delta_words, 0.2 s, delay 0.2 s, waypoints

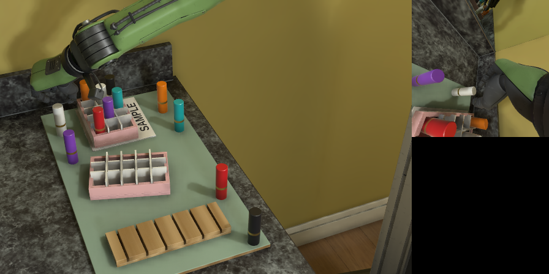R -304 714 1060, -4 86 50, -100 -4 -2, 19, tips 14 23 125, 15 70 126, 7 43 74, -10 40 66. Base. Camera 814, 0 61 79, 100 0 0

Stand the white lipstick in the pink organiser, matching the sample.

R left 2 down 23 near 2 ccw 7 close 13t500508500i501490500m500500499r500500500 B500500500
